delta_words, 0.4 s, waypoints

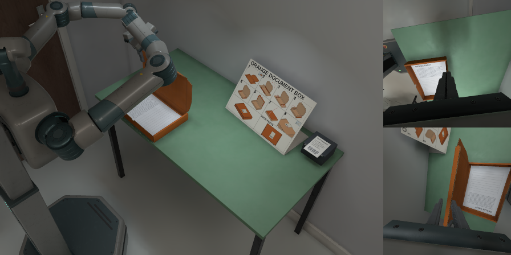R -159 1094 1486, 34 88 32, -64 47 -62, 28. L -246 1221 1613, 20 95 -24, 71 2 70, 2. Base. Camera 2223, 1 74 68, 100 -1 0

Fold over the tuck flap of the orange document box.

R right 14 down 3 away 15 tipnear 13 tipleft 14 L left 1 tipaway 0 close 2 B500501500
